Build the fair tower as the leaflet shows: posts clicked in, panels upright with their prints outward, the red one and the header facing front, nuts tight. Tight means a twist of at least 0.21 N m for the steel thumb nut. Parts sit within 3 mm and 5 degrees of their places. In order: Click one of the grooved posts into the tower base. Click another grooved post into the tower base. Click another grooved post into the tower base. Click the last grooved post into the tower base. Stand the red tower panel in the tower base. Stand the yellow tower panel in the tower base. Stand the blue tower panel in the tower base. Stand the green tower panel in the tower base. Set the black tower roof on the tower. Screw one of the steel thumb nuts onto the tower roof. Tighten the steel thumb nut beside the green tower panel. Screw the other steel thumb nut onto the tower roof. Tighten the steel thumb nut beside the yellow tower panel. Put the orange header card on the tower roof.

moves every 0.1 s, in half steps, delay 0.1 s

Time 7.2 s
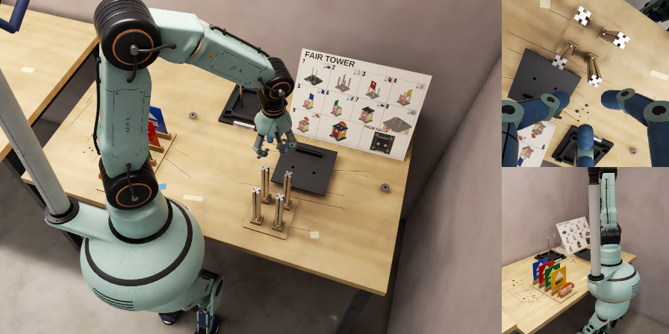C555 R508736433500600500406500533038t500473646i523513646m477513646e443622410

hold
R501500502
hold
hold
R500480500500502500500
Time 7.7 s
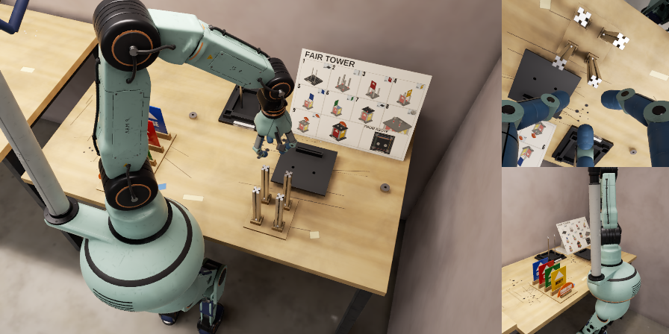C555 R508736433500600500406500533038t500473646i523513646m477513646e443622410

R500458502500508500500
R497436512500524500500
R496426524500540500500
R496440542500554502500
R498466559500564502500
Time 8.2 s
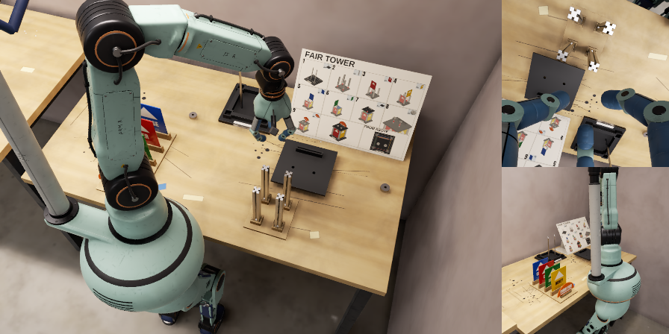C555 R508721439500600500419500558038t500473646i523513647m477513646e436620408

R500508560500568502500
R500540549502574500500
R502564519502580500500
R499576485502584500500
R499576454502582500500
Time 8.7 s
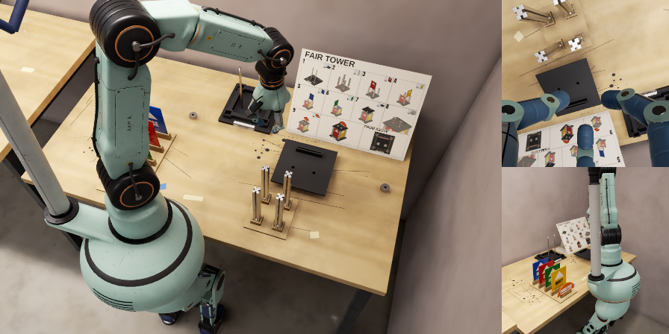C555 R508732447500600500477500597038t500473646i523513647m477513646e443622413

R496572439500580500500
R496570441500568498500
R497568452500550498500
R497556470500528500500
R499542489498512500500
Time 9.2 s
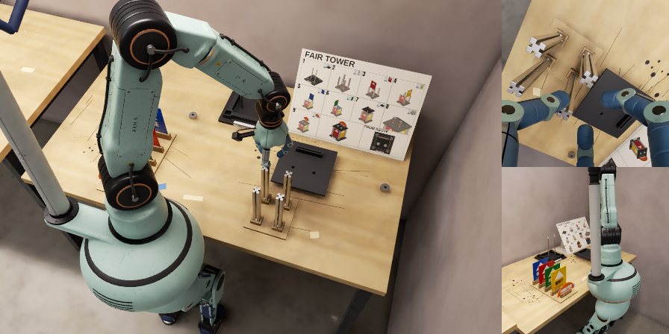C555 R507749434500600500530500595038t500473646i523513647m477513646e449624413

R500522500
R500506502500500500500
R500500500
hold
R500502500
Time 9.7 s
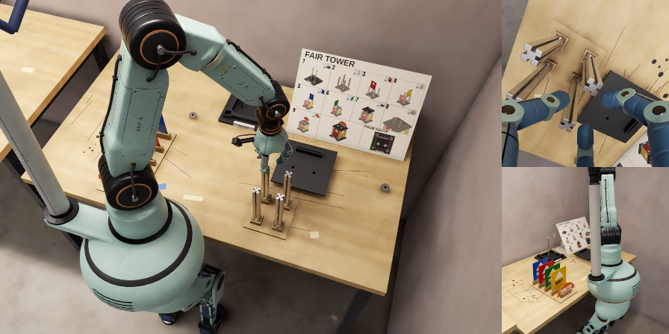C555 R507753433500600500533500595038t500473646i523513647m477513647e453625415

R495512503
R488524505
R486530507
R486532505
R491532502
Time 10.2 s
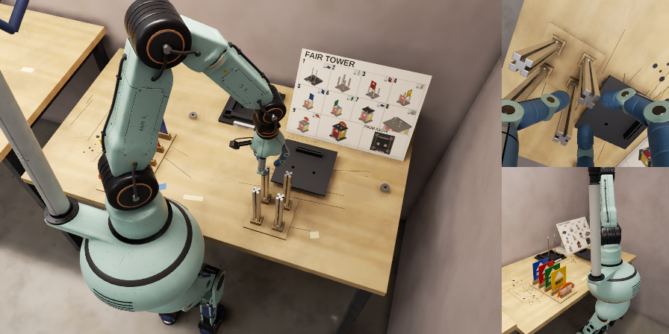C555 R504759435500600500532500595038t500473646i523513647m477513647e456627417

R498530501t500505500i495497500m505497500
R500528500t500503500i498499500m502499500
R500524500t500507497i490494496m510494496
R500514500t500504500i496498500m504497500
Rm503498501
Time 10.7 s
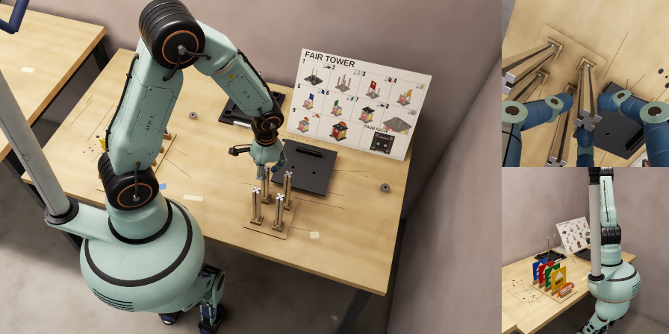C555 R504766435500600500532500595023t500480645i517509645m483509645e460630419

Ri503502502m497502502
Rt500503501
Rt500504498i494497497m507497497
Rt500511495i483491492m517490492
Rt500501500i496498500m504498500
Rt500503499i495498498m505498498
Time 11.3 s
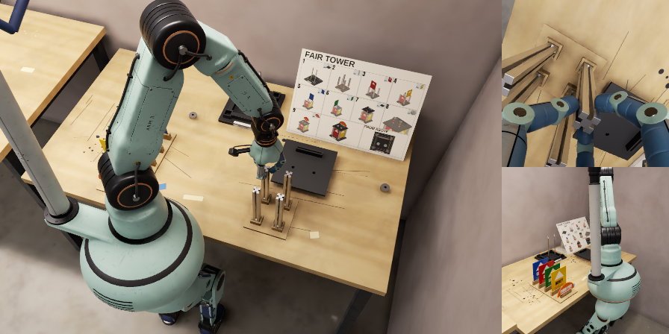C555 R504766435500600500532500595018t500484645i516508645m485508646e460630419

R500496500t500510495i486494492m514494492
R500482500t500517491i478488486m523488485
R500462502
R499444506i479489487m522489486
R496434516
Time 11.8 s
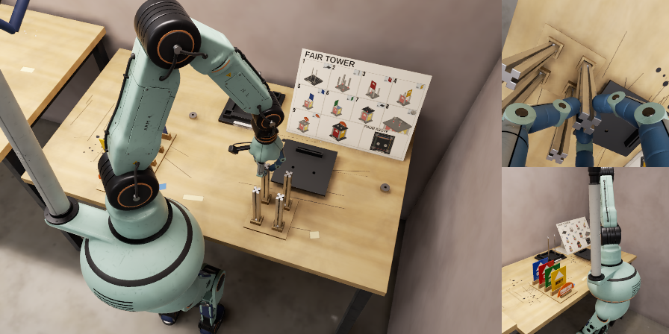C555 R504760435500600500532500595016t500486644i515508645m485507645e455626417

R489428545
R479430575
R465444599
R456460611
R450472618
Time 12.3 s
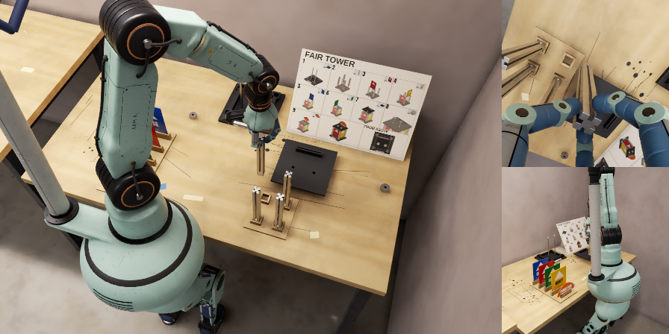C555 R498743453501600499532500595016t500486644i516508645m485508645e443623417

R446480619i478490487m522490487
R444488620502500500500
R446492619
R450496620
R453498622
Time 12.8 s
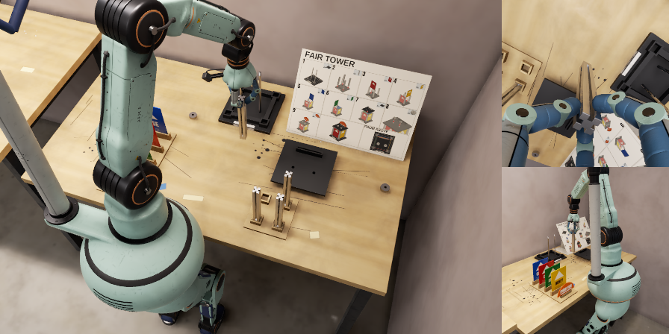C555 R484738485501600499532500595016t500487644i515508645m485508645e442627429

R457502625
R461504626
R471506627
R481508627
R493514630
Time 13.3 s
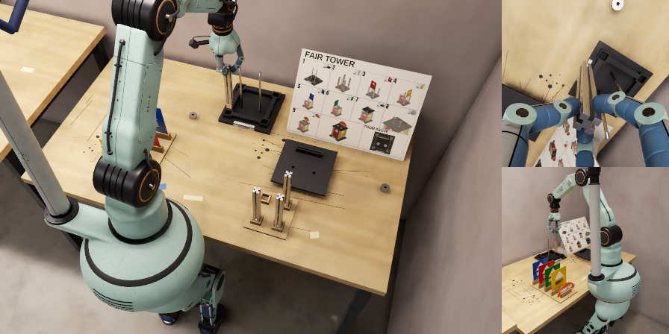C555 R474739519501600499533501595016t500487644i515508645m485508645e444639450

R507520629502500499500t500513493i477491486m522490486
R523530623
R536542614
R539556584
R534566556
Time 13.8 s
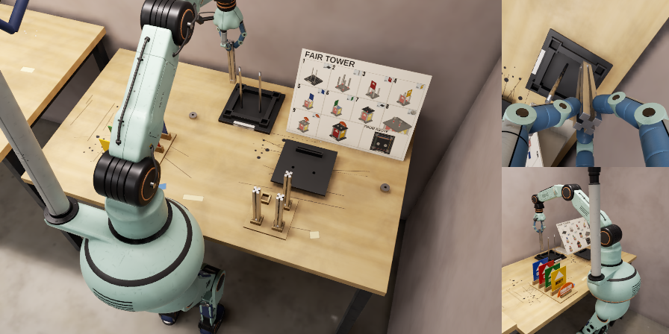C555 R478746551501600499533501595016t500487644i515508645m485508645e450668473

R522560528
R510544509
R504524501
hold
hold
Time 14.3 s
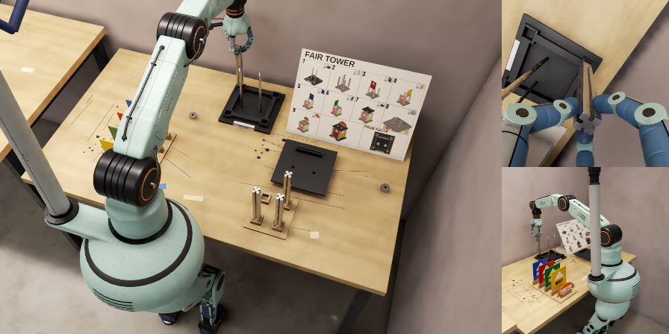C555 R482757557502600500532500595016t500487644i515508645m485508645e452677477

hold
R502502500
R501506502
R503510503502502500500
R502512500
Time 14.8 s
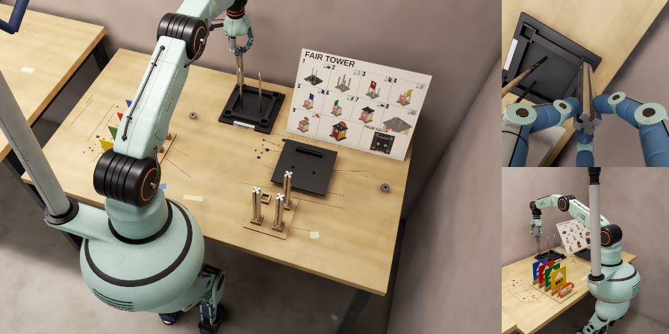C555 R482758557502600500533499595016t500487644i515508645m485508645e453677477

R502512500
R500510500
R500510500i477491486m523491486
R500510500
R500512500
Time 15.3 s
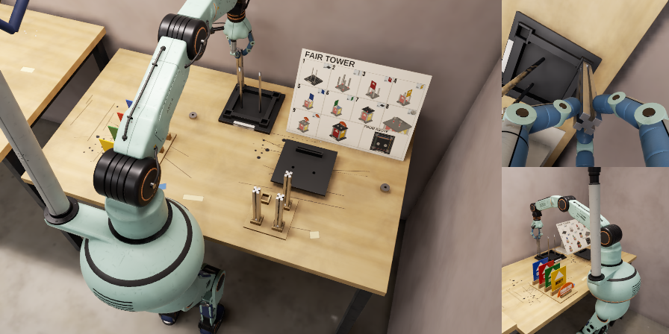C555 R483762557501600501533499594016t500487644i515508645m485508645e453678477

R500510500
R500510498
R500510498
hold
R498502500
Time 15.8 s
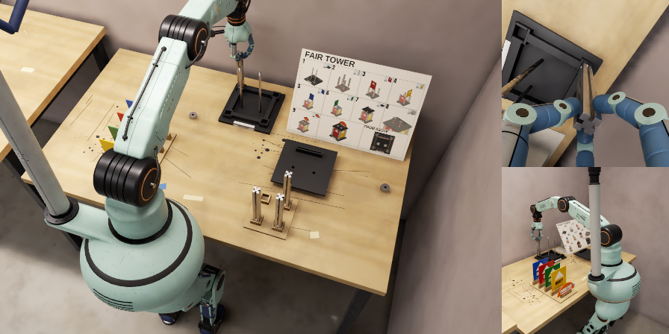C555 R483764557501600501533499594016t500487644i515508645m485508645e453679477

hold
hold
R502504500
R502506500t500521487i467486475m532485475
R500508500t500526483i462483468m537482467
R498512500i462482467m538482466
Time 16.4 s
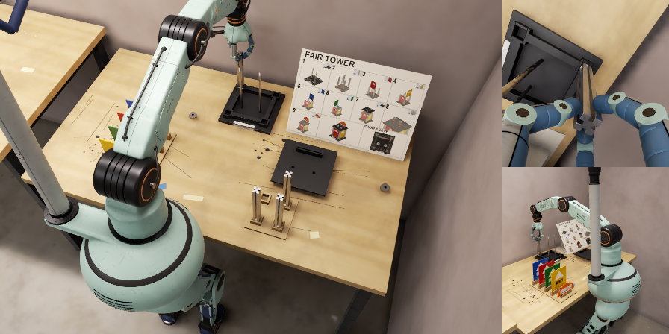C555 R483764557502600501533498594015t500488644i515508645m486508645e453679477

R500516500498500500500
R500520500i462482467
R500524500
R500526500t500526482i465479469m536480468
R500528500
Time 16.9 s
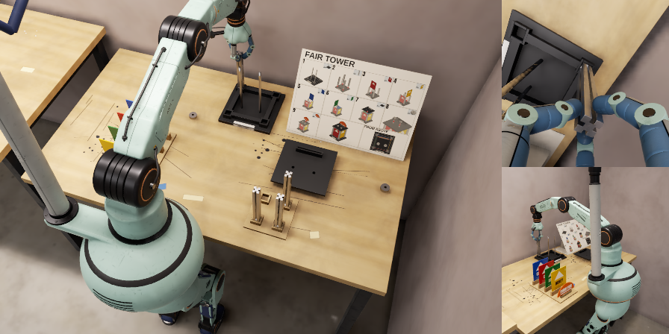C555 R483765557502600501533498594014t500489643i515509644m486508645e453680478

hold
hold
R501508504
R501498504t500517489i472486479m529486479
R501496504t500506497i489495495m511495495
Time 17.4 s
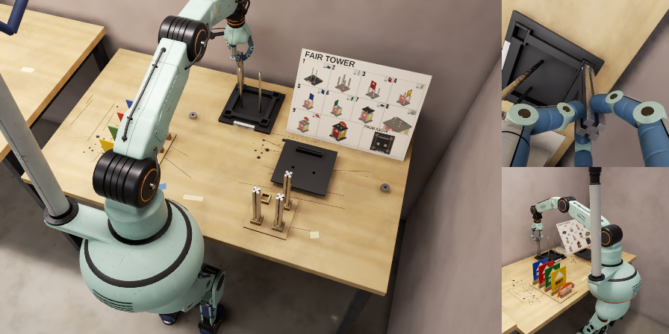C555 R482766556502600500533499594010t500491642i515505644m486505644e453680477

Rt500499500i501501500m499500500
Rt500498500i502502500m498501500
R501498502
Rm500501499
R500496500t500499499i502501500m499502500
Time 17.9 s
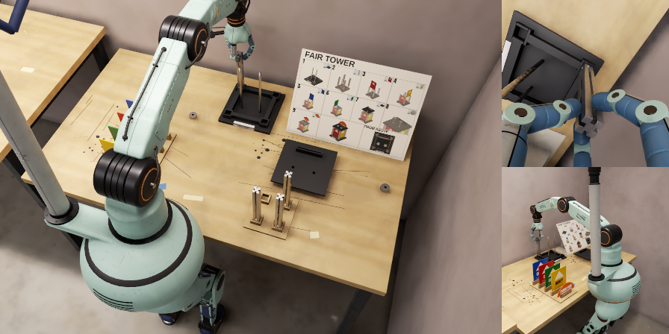C555 R483765557502600500533499594017t500487643i517506644m483506645e453680477

R500482500t500499499i502501500m499502500
R500462498m499502500
R503440486t500500499i499500500m499501500
R510428467t500495500i502502500m497502500
R520430437t500492503i503504501m496504501
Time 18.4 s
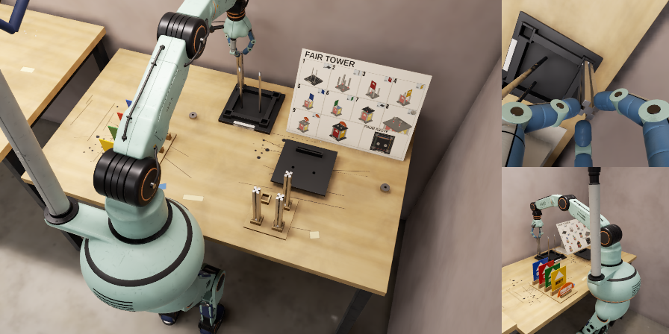C555 R483755555502600501533499594020t500486642i519507644m482508644e453671473

R527442408t500490504i504505502m496504502
R534454389t500493504i503504502m497504502
R535466381t500495502
R538474378498500501500i501502501
R538480378
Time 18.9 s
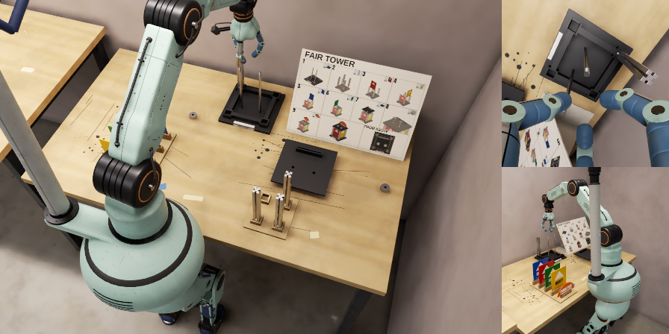C555 R491742527502600501533498594036t500474646i523512646m477513646e453645453

R538486378
R536490377498498501500t500499500
R537492375
R539494376
R538498378
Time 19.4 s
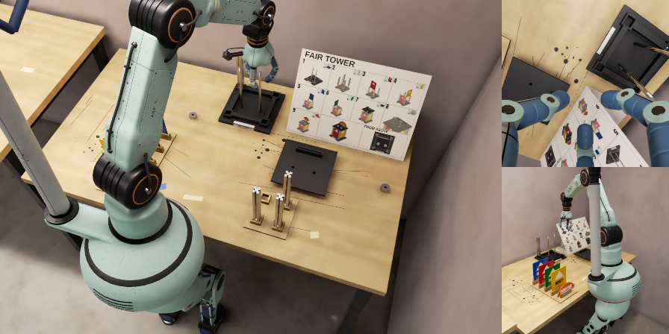C555 R502738493501600501532499595037t500473646i523513647m477513647e452632433

R538500378
R539504376
R539508374
R539512374
R538518380
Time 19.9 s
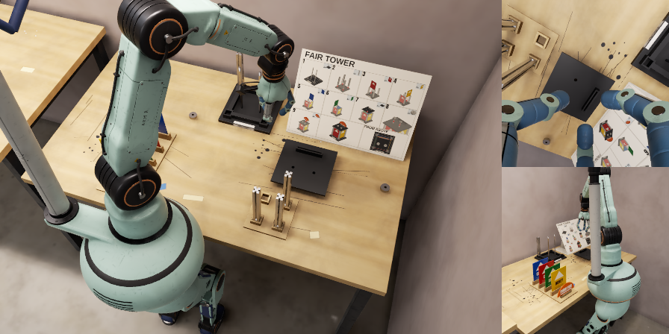C555 R512739459500600501532499595037t500473646i523513647m477513647e452626419

R535532383
R534544389
R528556412
R521564441
R512558470
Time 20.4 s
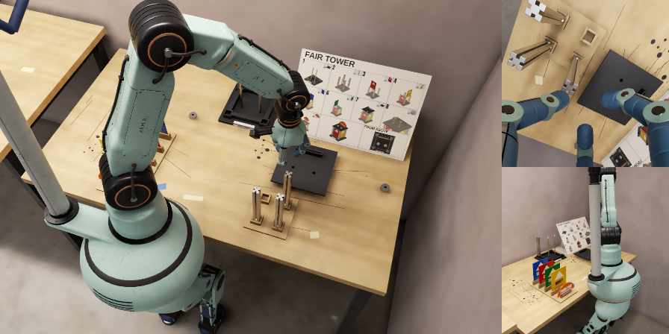C555 R519748433500600501532499595037t500473646i523513647m477513647e457627414

R504542491498500500500
R500522500
R500508500
hold
hold
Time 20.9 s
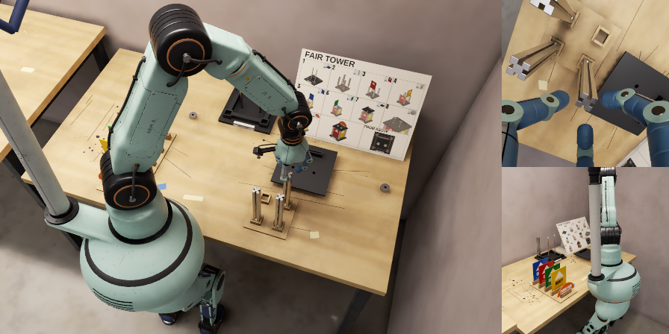C555 R521758429500600500532500595037t500473646i523513647m477513647e464630415

R500508500
R500518500
R500524500
R500528500t500505500i495497500m505497500
R500528500t500503500i497498499m502499499
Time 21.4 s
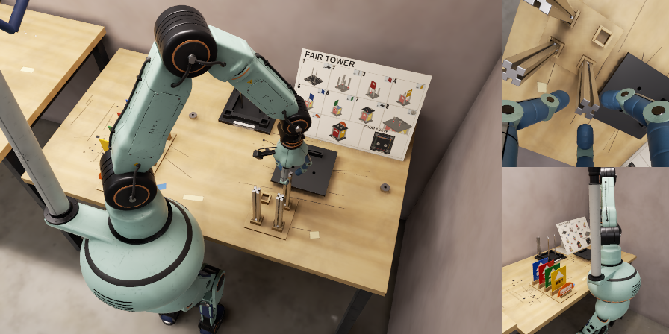C555 R521762429500600500532500595037t500473646i523513647m477513647e466632416

R500524500t500507498i489494496m510494496
R500514500t500504500i495497500m504498500
Ri498499501m502499501
Rt500502502i503502502m496503502
Rt500503500i503502500
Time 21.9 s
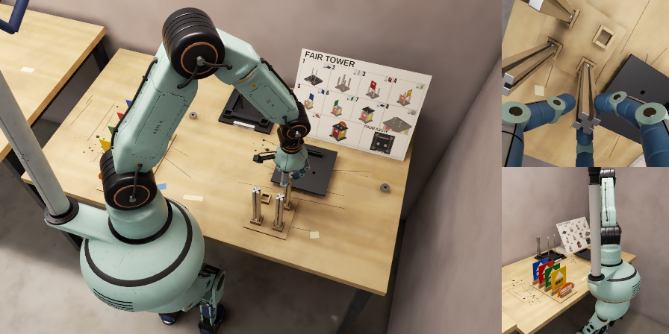C555 R521766429500600500532500595024t500480646i517510647m482510646e470634417

Rt500502499i495497498m505498498
Rt500509495i484491493m516491493
Rt500502500i496498500m504498500
Rt500502500i497499499m503499499
R500496500t500509496i488495493m512495493
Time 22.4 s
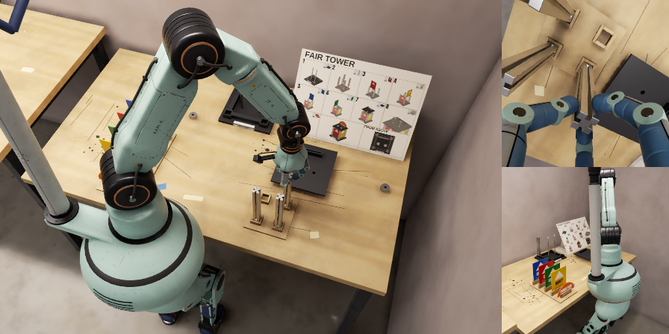C555 R521766429500600500532500595020t500483646i516508646m483509646e470634417

R500482500t500516491i479489486m521489486
R500462502t500516491i478489485m522489486
R499444506i479489486
R498432516t500514493i479490487
R499430547
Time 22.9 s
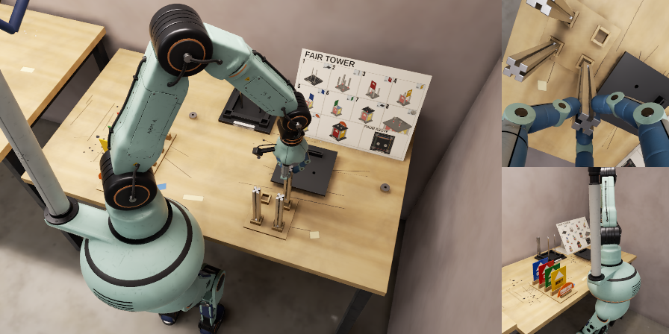C555 R520757430500600500532500595016t500486644i515507645m484508645e464630416

R497434580
R494444608
R491458619
R490468625
R491476630
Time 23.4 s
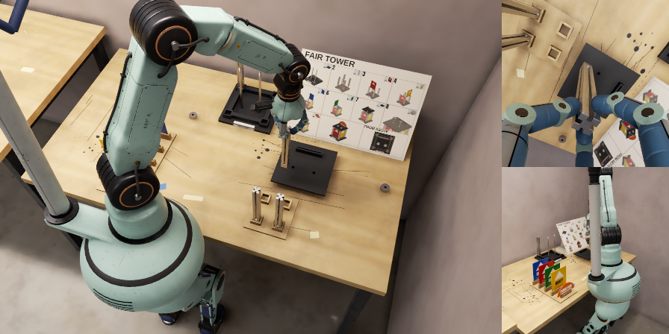C555 R519740459501600499532500595016t500486644i515507645m484508645e456629422

R491484628
R490488631m522491488
R491494630502500499500
R493498628
R494504632
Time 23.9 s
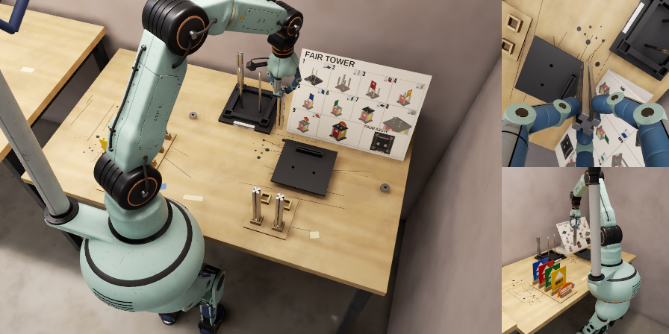C555 R516737494501600499532500595016t500486644i515507645m485508645e460638438

R494510632
R495516631502502499500t500513493i478491487m522491487
R498524627
R500536626
R502546618
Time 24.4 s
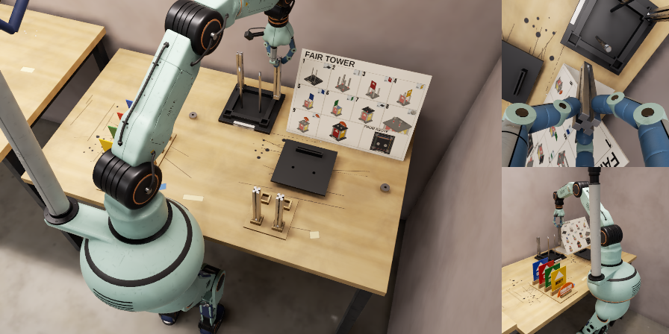C555 R515741526502600499533500594016t500486644i515507645m485508645e465654456

R503556597
R503562571
R505556538
R504544516
R503522503
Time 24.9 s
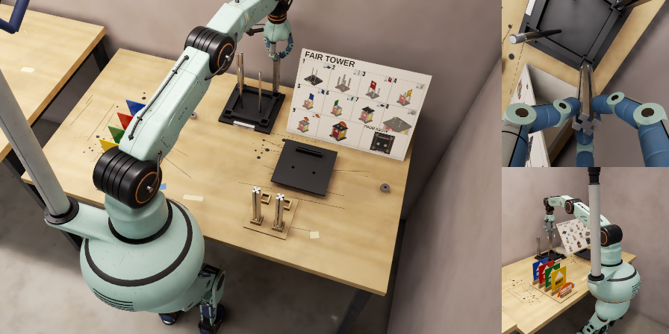C555 R516756546502600500533500594016t500486644i515507645m485508645e469686472

hold
hold
hold
hold
R499504498
R499508498500498500500
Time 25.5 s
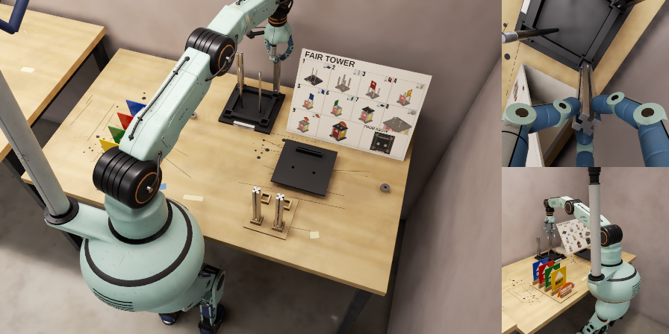C555 R516757546502600500533499594016t500486644i515507645m485508645e470686472

R499510498
R498512500i477492486m523492487
R500512500
R500512500
R500510500
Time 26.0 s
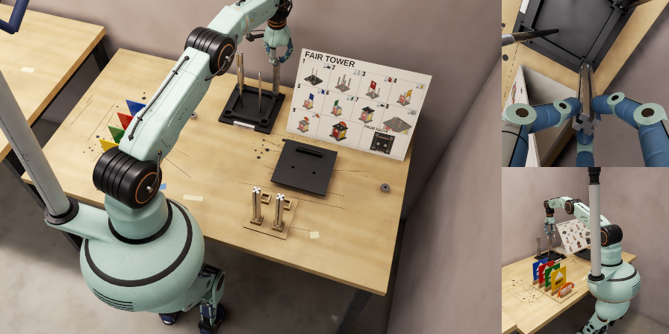C555 R515761546502600500533499595016t500487644i514508645m485509645e470686472

R500510500
R500510500
R500510500
R500510500
R502508500
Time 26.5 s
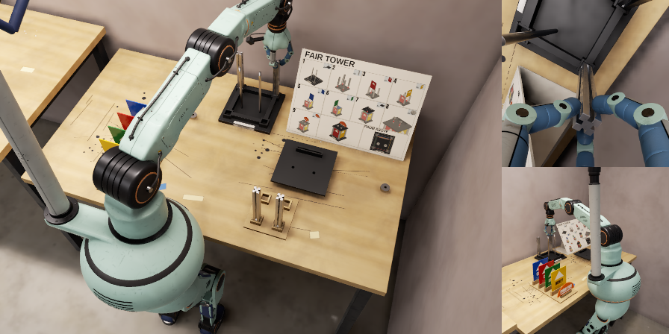C555 R515764546502600500533499595016t500487644i514508645m485509645e470687472

R502504500
hold
hold
R498502500t500515491i473489482m528490482
R500506500t500525484i463483469m537483470
R500508500t500525483i462482467m538482468
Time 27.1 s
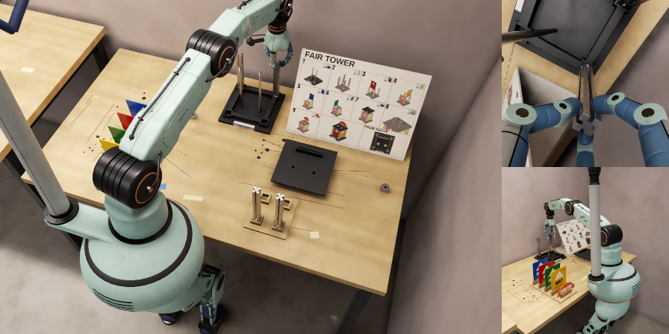C555 R515764546502600500533499595015t500487644i514508645m485509645e470687472

R500512500i462482466m538482467
R500516500
R500520498
R500524498
R500526500
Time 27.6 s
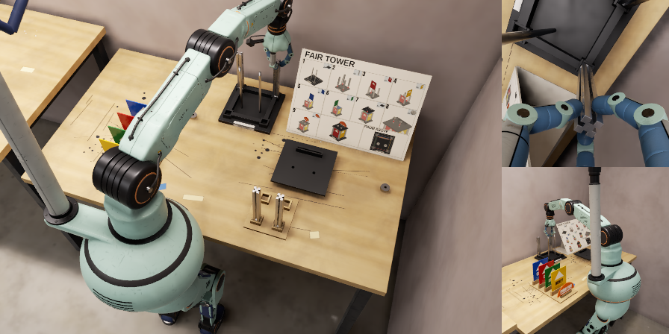C555 R516765545502600501533498595014t500489643i514508644m485509644e470687472

Rt500525482i464479468m535479469
hold
hold
R501520504t500522485i465483469m535484471
R501518504
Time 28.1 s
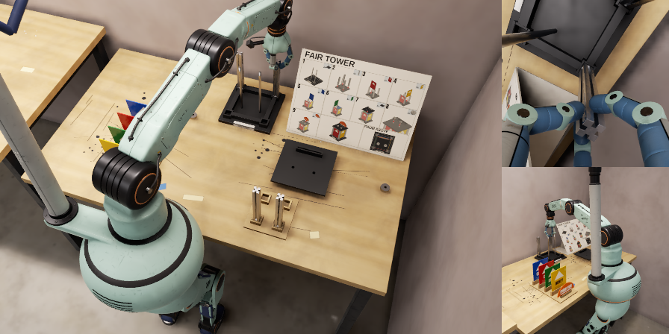C555 R515766545502600501532498595010t500491641i514505644m485504643e470687472

R501508504
R501496504t500517489i471486479m528487480
R501494504t500506497i489495495m511495495
Rt500499500i501500500m499500500
Rt500498500i502501500m499501500
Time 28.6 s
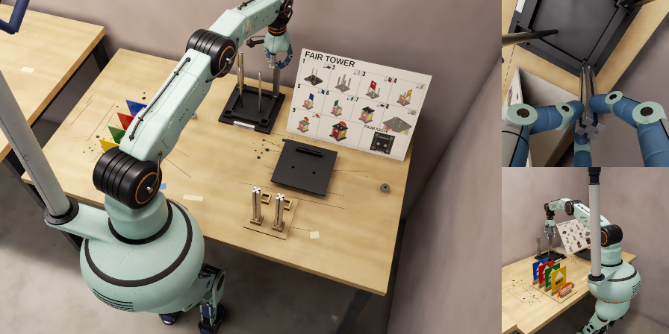C555 R515765545502600500532499595012t500490642i515505645m484504644e470687472

hold
hold
R500496502t500499499i501502499m499502499
R500482502
R499462498i501502500m499502499
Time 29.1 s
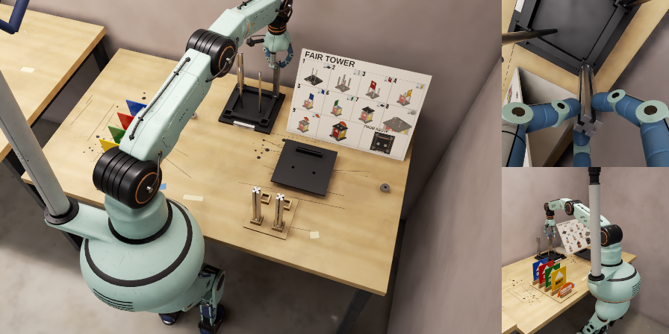C555 R515764546502600500533499595018t500486642i517506644m482506644e470687472

R498442485t500501499
R496430468t500496501i503502501m498503501
R493432436t500492503i504504502m497504502
R488442404t500490504i504505502m496505503
R485454385t500492503
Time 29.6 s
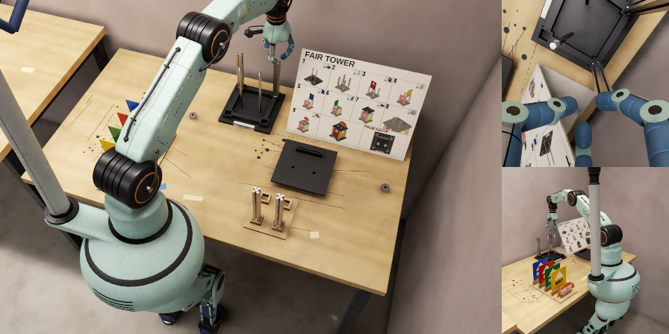C555 R514747533502600501533499595029t500479644i521511645m479510645e466662462

R483466378t500495502i502502501m498503501
R484476374498500501500i502501501
R484480374t500498501
R483484376i501501500
R483488376
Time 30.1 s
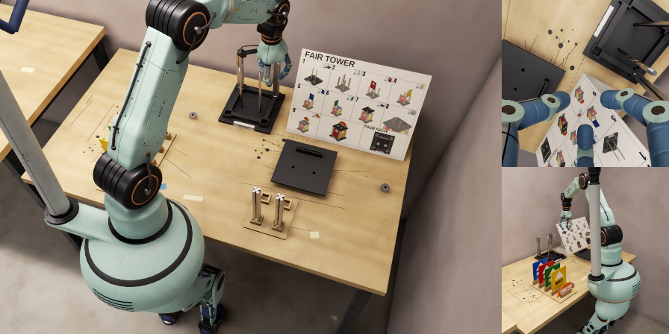C555 R509740499502600501532498595037t500474646i523513647m477513646e457637439

R484492372
R484494371
R484496371497500503500
R482498372
R483502376
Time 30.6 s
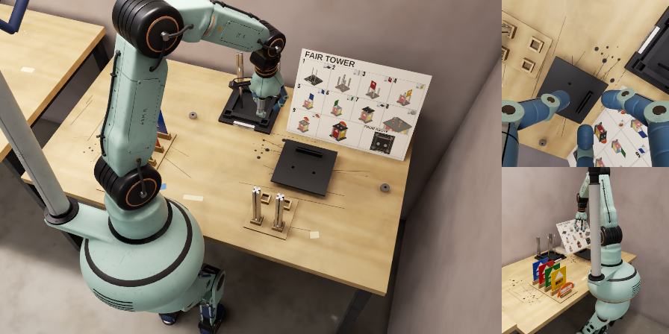C555 R504738464501600501532499595038t500473646i523513646m477513646e447625420

R484508374
R484514372
R486520373
R486530379
R486542389
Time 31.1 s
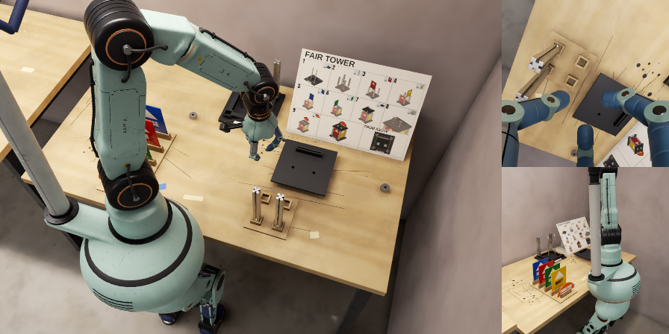C555 R500742433501600501532499595038t500473646i523513646m477513646e439621410

R490556413
R496564439
R499556471
R500544490
R500522498
